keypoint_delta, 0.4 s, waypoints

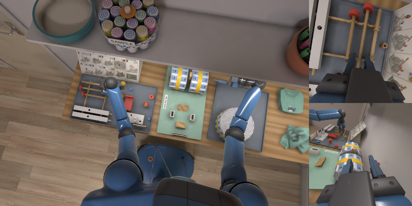R 370 1060 410, -92 23 32, 16 -52 84, 50. L -341 1247 371, -42 91 8, 18 -1 98, 28. Base. Camera 1312, 0 98 22, 100 0 0

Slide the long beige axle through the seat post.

R499500500 L484535505500501499500500499 B500500500
